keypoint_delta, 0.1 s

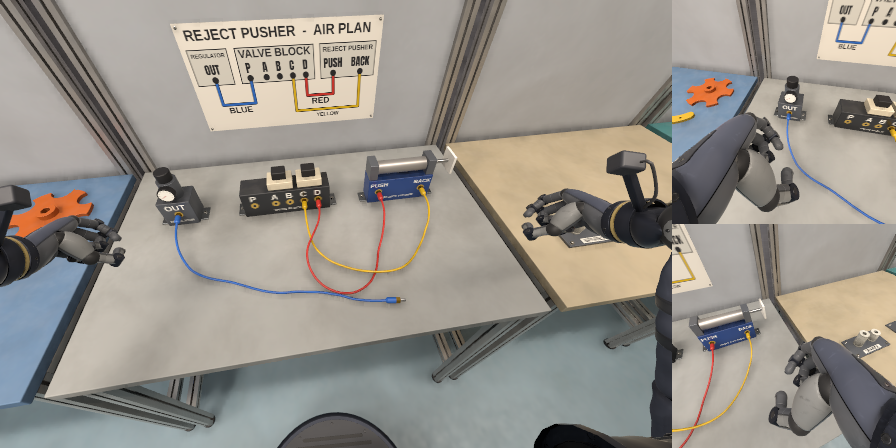R 350 392 340, -54 81 24, 51 9 86, 14, tips 17 27 106, 17 68 108, 6 43 74, -10 40 66, -21 39 60. L -383 405 294, 49 82 30, 61 -7 -79, 14, tips 17 -26 107, 17 -68 108, 7 -43 74, -10 -40 66, -21 -39 60. Base. Head -5 49. Camera 630, 0 76 65, 100 0 0

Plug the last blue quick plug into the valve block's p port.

R500500500498500497503501505t500500500i500500500m500500500r500500500l500500500 L542515525502503488500503498t500500500m500500500r500500500l500500500 B500500500
